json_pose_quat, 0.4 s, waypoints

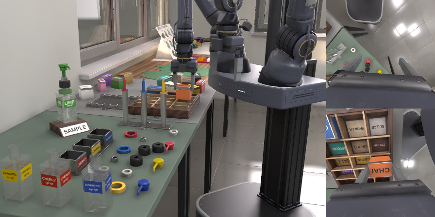R 281 -203 106, 0 0 -100, -72 70 0, 63. L 409 238 259, 0 0 -100, 0 100 0, 110. Base. Camera 1135 1141 495, -46 -84 -29, -87 49 0
{"right": {"position": [0.281, -0.203, 0.106], "rotation": [0.001, 0.389, -0.921, -0.001], "gripper": 0.063}, "left": {"position": [0.409, 0.238, 0.259], "rotation": [0.001, 0.000, -1.000, 0.000], "gripper": 0.110}, "base": [0.000, 0.000, 0.000]}

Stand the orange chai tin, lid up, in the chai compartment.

{"right": {"position": [0.281, -0.203, 0.091], "gripper": 0.057}, "left": {"rotation": [0.000, 0.000, -1.000, 0.000]}}
